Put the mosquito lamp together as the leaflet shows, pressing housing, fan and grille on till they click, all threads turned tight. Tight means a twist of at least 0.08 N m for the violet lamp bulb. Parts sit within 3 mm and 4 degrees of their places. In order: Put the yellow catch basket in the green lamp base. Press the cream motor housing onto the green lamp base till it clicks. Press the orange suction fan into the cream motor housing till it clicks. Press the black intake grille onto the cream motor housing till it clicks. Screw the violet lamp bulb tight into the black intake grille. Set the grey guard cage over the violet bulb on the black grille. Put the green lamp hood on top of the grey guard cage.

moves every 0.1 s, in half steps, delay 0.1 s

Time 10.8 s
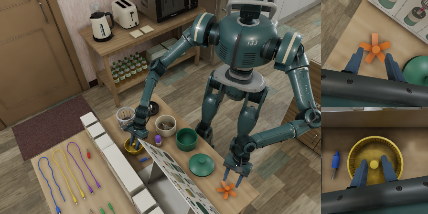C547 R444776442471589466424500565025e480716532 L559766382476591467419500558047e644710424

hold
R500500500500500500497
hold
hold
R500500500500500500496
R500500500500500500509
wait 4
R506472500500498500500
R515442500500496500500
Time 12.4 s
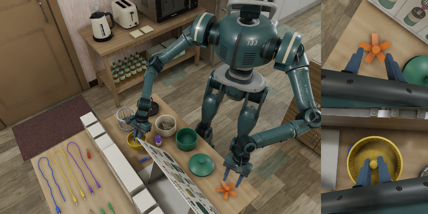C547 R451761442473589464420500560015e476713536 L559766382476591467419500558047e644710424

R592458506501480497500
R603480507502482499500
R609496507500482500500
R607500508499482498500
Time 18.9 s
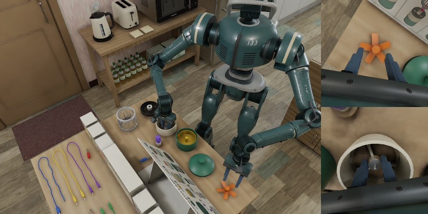C547 R488777473499600500416499555027e478719548 L559766382476591467419500558047e644710424

hold
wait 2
R503472497500498500500
R508442493500494500500
R519422481501488502500
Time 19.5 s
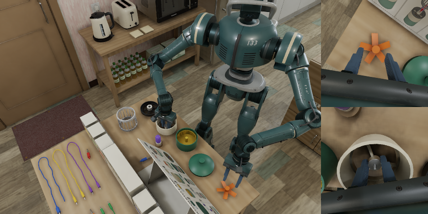C547 R489771472499600499415499553026e477717547 L559766382476591467419500558047e644710424

R534420468501480502500
R556438451500476500500
R570466438500476500500
R577486431500476500500
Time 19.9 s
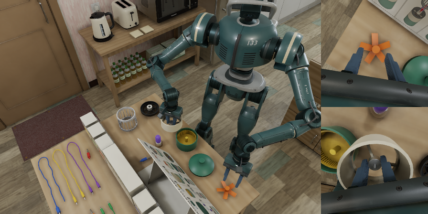C547 R500758462498600499408499538026e479716533 L559766382476591467419500558047e644710424

R577498431500476500500
R567504441499480498500
R551508454499486498500
R528506474500492500500
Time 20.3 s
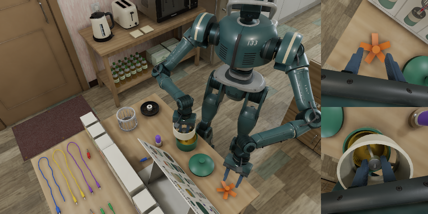C547 R513759451499600500403499525026e485716521 L559766382476591467419500558047e644710424

hold
hold
hold
hold
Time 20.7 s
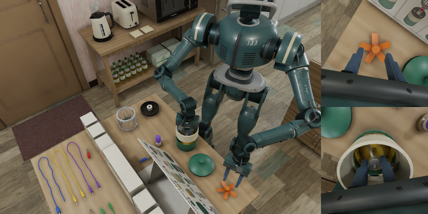C547 R515759449498600500403499523026e488716517 L559766382476591467419500558047e643710424

hold
R499510496
R498520494
R499520496
R500514500
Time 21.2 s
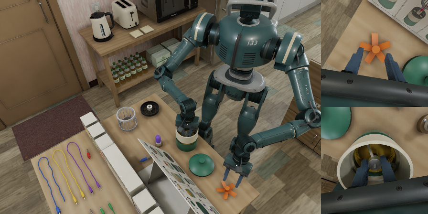C547 R515762448499600500403499523026e488717517 L559766382476591467419500558047e644710424

R500512500
R500510500
R500506500
R501504502500500500500
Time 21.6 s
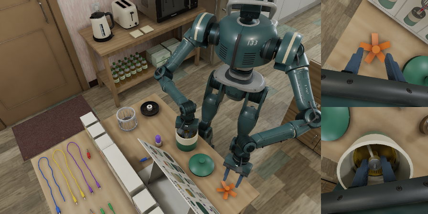C547 R515764448499600499403499523026e488718517 L559765382476591467419500558047e644710424

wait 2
R500514500
R500522500
R501532502
R501540502
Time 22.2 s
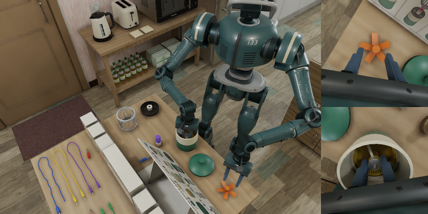C547 R515764448499600499403499523026e489718517 L559765382476591467419500558047e643710424

R501540502
hold
hold
R501528502
R501516502
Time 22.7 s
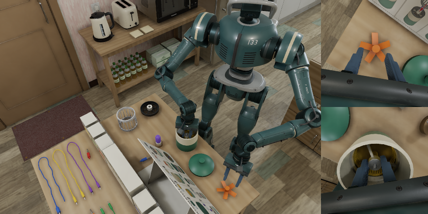C547 R515765448498600499403499523026e489718517 L559765382476591467419500558047e643710424

R500502500
R500492500
R500488500
R500490500
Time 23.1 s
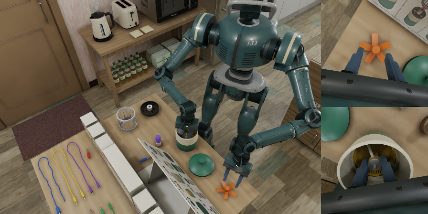C547 R515764448499600500403499523026e488717517 L559766382476591467419500558047e644710424

hold
hold
R500502500
R500508500e505508503
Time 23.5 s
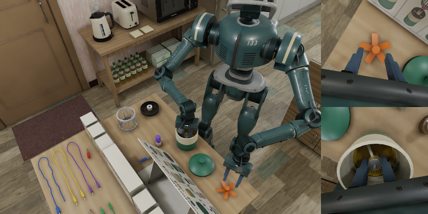C547 R515763448499600499403499523026e488717517 L559765382476591467419500558047e644710424

hold
R500500500500500500519
R500500500
hold
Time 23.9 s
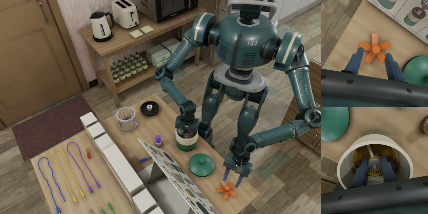C547 R515764448499600499403499523032e489718517 L559765382476591467419500558047e644710424

hold
hold
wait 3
R500474500 L492518496
R500448500 L485534492
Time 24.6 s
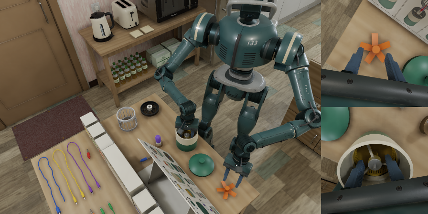C547 R515764448499600500403499523045e488718517 L559766381476591467419500558047e643710424

R498436501e480464490 L485540492
R494436508500502500500e467448494 L490538495
R476448531497510505500e452444520 L495536497
R458462553494520508503e449462550 L499532498500500500464
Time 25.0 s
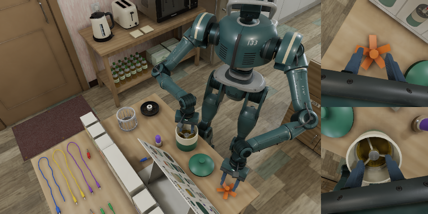C547 R515752448499600499403499524045e484711516 L556773380476591467419500558047e639713425

R445476570492526509500 L500518500
R439490578493530511500
R438502581491530511500 L500500500
R438510581490528509500
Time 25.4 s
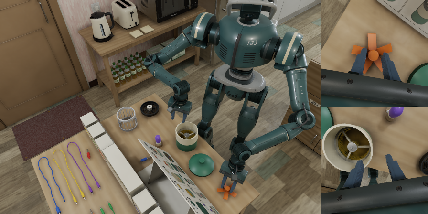C547 R502746465489599494411493544048e472705537 L556778380476592467419500558024e638714426

R439520578490528509500
R441530578490530509504
R441532578488530510500
R440532576488528508504
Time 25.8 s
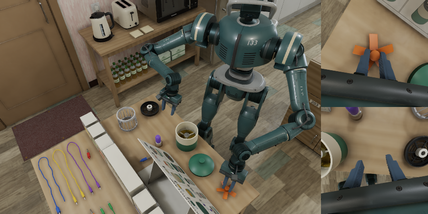C547 R488751483480597489423492564052e469701560 L556778380476591467419500558020e638714426

R440534576488528508500
R442534575486528509500
R443534577486526509500
R442532575485526507500
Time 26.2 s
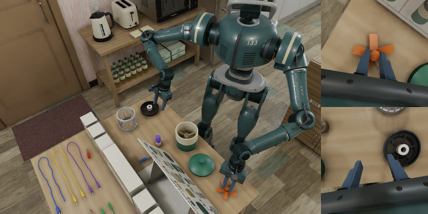C547 R476758500471594484439495579054e470690581 L556778380476591467419500558020e638714426

R451528564487522506500
R463520549491516505500
R479510528494510502500
hold
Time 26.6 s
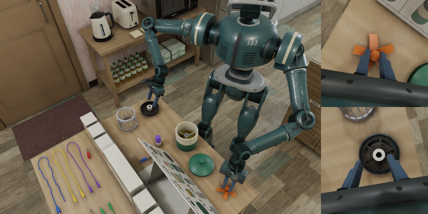C547 R467763512465592481451499587054e472681588 L556778380476591467419500558020e638714426

R500502500
hold
L498496501
L495474506500502500500
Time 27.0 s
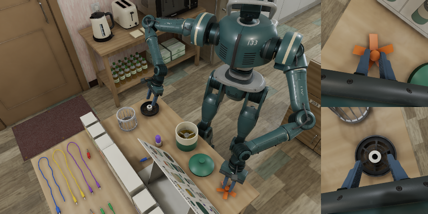C547 R466764513465592481452500588054e472680589 L556778380476592467419500558020e638714426

L492448515500504500500
L481434533501510497500
L470432551501516497500
L460436565502520499500
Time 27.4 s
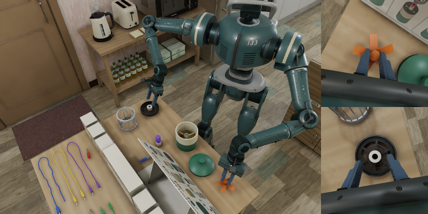C547 R466764513465592481452500588054e472680589 L552764387475592469423500564020e639710424

L456446573502522499500
L452454578502522499500
L450462581502520499500
L448464582500520500500
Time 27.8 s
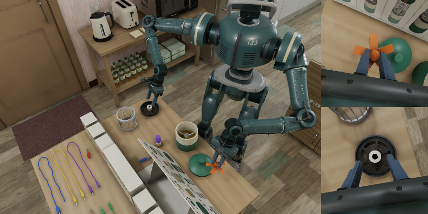C547 R466764513465592481452500588054e472680589 L542754404470592475434500576020e633708423

L449464583500520500500
L449466583500520500500
L449470583500520500500
L448478586500520500500
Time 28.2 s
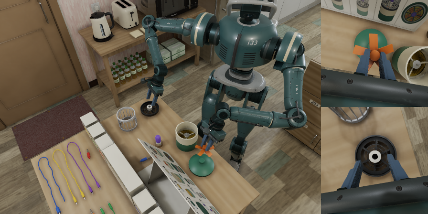C547 R466764513465592481452500588054e472680589 L532747420467592479445500584020e626708423

L446488587500522500500
L446500587501522502500
L449510583501520502500
L456516573501516502500
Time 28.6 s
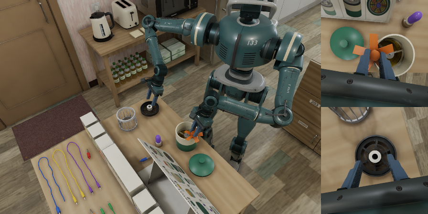C547 R466764513465592481452500588054e472680589 L520745440464592484459500591020e613708427

L465514555501512502500
L483508531
L497502509500502500500
L500500500500502500500
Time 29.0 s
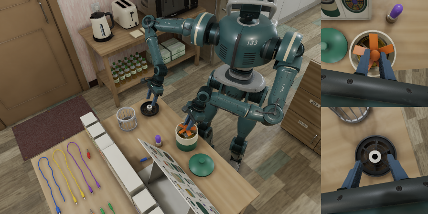C547 R466764513465592481452500588054e472680589 L515747450462592487466499594020e605710431

hold
hold
L502516499
L502532499
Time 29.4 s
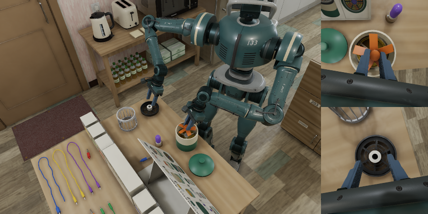C547 R466764513465592481452500588054e472680589 L515749450462592487467500594020e606710432

L502536499
L500532500
L500524500
L500516500
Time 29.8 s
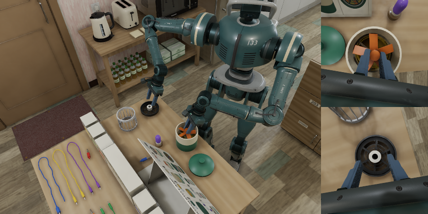C547 R466764513465592481452500588054e472680589 L515756450462592487467499594020e607713433

L500514500
L500514500
L500512500
L500510500
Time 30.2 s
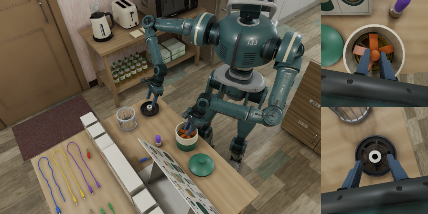C547 R466764513465592481452500588054e472680589 L515758450462592487467499594020e607714433

L500506500
L500506500
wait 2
L502514499
L502522499
L502530499501500497500
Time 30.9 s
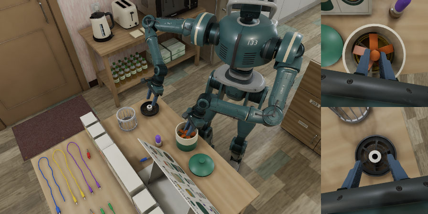C547 R466764513465592481452500588054e472680589 L515759450461591487467499594020e607714433

L504538499503500495500
L504546501
L504550501
L504552501
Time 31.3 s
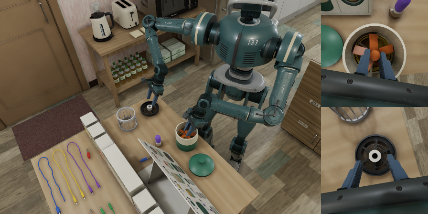C547 R466763513465592480452500588054e472680589 L515759450460591486467500594020e608714434

L504552501503500491500
hold
hold
L504542501
L503532501504498492500
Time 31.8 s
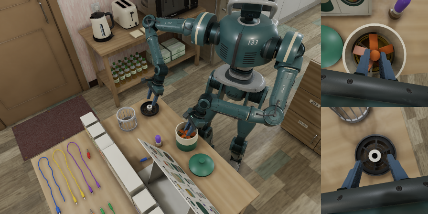C547 R466764513465591480452500588054e472680589 L515759450460590486467500594020e608715433

L503522501
L502512499503500495500
L500502500
L500492500501500497500
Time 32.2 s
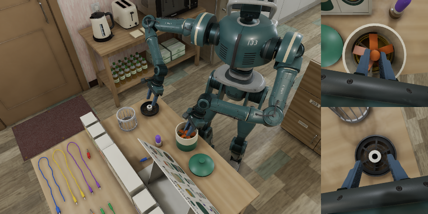C547 R466764513465592481452500588054e472680589 L515759450461591487467499594020e607714433

L500490500500500500500
hold
hold
hold
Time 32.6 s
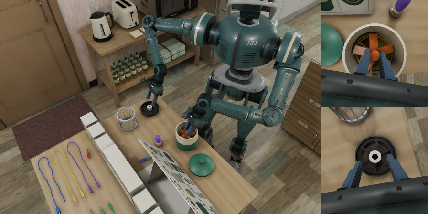C547 R466764513465592481452500588054e472680589 L515758450462591487467499594020e607714433

L500502500
L500508500
hold
L500502500500500500520
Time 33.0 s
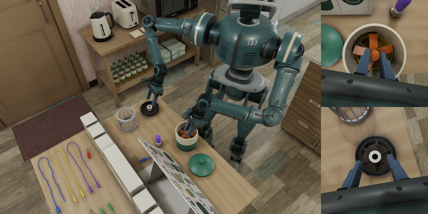C547 R466764512465592481452500588054e472680589 L515759450461591487467499594020e607714433

hold
hold
hold
hold
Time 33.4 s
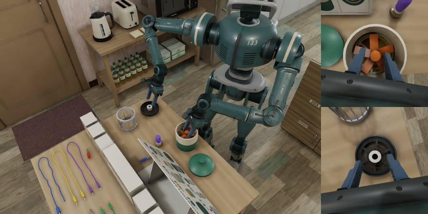C547 R466764513465592481452500588054e472680589 L515759449461591487467499594040e607714433

L501502502
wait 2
R492518496 L500474500
R485536492 L505448496500498500500
R487542494 L521438481498494501500
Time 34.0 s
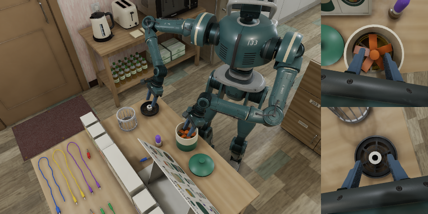C547 R464768512465592481452500588054e472683588 L515753449461591487466499594040e607712432

R492538496 L543446465498488501505
R497534497 L560450451499482503500
R499532498500500500467 L572454443499478503507
R500520500 L575454440498476501500
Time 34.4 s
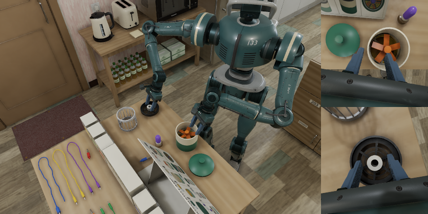C547 R463775511465592481452500588054e472687586 L525743441462591482457500590048e614709427

L575456438498478501503
L575456438499478503500
L577456440499478504503
L577456440497478503500
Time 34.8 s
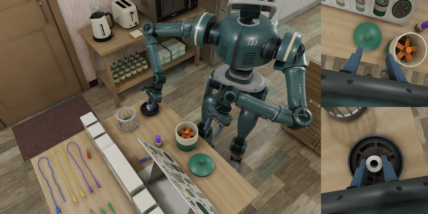C547 R463776511465592481452500588030e472688586 L542733427464590475442500581054e629705422

L574458441497478503500
L561462449499480503500
L549472461499486503500
L525484479498492501500
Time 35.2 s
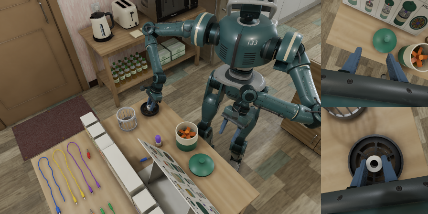C547 R463776511465592481452500588030e472688586 L557724415466588468430499572054e645700420

L508496493500498500503
L499500498500500500500
hold
hold
hold
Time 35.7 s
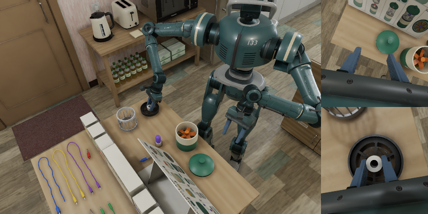C547 R463776511465592481452500588030e472688586 L559723414466588467429499570057e648699420

R505476494500498500500
R514452483500494500500
R530442463502486499500
R547446443501476497500
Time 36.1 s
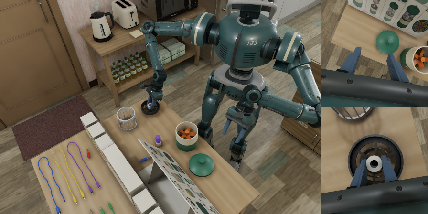C547 R466768507466592479447500585030e472687585 L559723414466588467429499570057e648699419

R556448432501472497500e490524463
R558448431501472497500
R557448429502472499500
R558448431502472499500
